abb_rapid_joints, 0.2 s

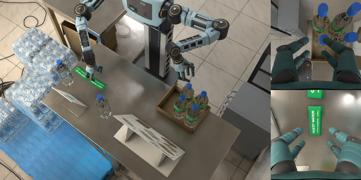R joints 75 16 -90 67 78 -81 -130, 544 -67 122, 0 0 -100, -100 -2 0, 56, tips 18 -36 131, 19 36 131, -19 36 131, -19 -36 131. L joints 76 103 -70 134 -112 109 27, 310 491 307, -2 53 -85, 100 0 -3, 30, tips 19 23 131, 19 -23 131, -19 -23 131, -19 22 131. Torso joints 836. Base. Camera 1164 836 1840, -35 -31 -88, -59 80 -5
T_ROB_R: MoveAbsJ [75.4,16.0,-89.5,66.5,78.3,-81.2,-129.7], vmax, fine, tool0;
T_ROB_R: g_MoveTo 56.2;
T_ROB_R: Set_thumb [18.2,-36.2,130.7];
T_ROB_R: Set_index [18.6,36.2,130.9];
T_ROB_R: Set_middle [-18.6,35.6,130.8];
T_ROB_R: Set_ring [-18.6,-35.7,130.8];
T_ROB_L: MoveAbsJ [75.6,102.8,-70.2,134.3,-111.6,109.2,26.7], vmax, fine, tool0;
T_ROB_L: g_MoveTo 29.6;
T_ROB_L: Set_thumb [18.6,22.8,131.2];
T_ROB_L: Set_index [18.6,-23.0,131.2];
T_ROB_L: Set_middle [-18.6,-22.8,131.1];
T_ROB_L: Set_ring [-18.6,21.6,130.9];
Set_torso [835.7];
Set_base [0.0,0.0,0.0];

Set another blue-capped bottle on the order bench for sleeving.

T_ROB_R: MoveAbsJ [75.4,15.9,-89.5,66.3,78.3,-81.1,-129.9], vmax, fine, tool0;
T_ROB_R: g_MoveTo 56.3;
T_ROB_R: Set_thumb [18.2,-36.4,130.7];
T_ROB_R: Set_index [18.6,36.4,131.0];
T_ROB_R: Set_middle [-18.6,35.9,130.8];
T_ROB_R: Set_ring [-18.6,-36.0,130.8];
T_ROB_L: MoveAbsJ [83.0,103.4,-64.0,125.0,-85.9,108.3,23.3], vmax, fine, tool0;
T_ROB_L: g_MoveTo 56.2;
T_ROB_L: Set_thumb [18.6,40.2,131.2];
T_ROB_L: Set_index [18.6,-40.0,131.2];
T_ROB_L: Set_middle [-18.6,-39.8,131.1];
T_ROB_L: Set_ring [-18.6,40.1,130.9];
Set_base [-0.1,0.0,0.0];
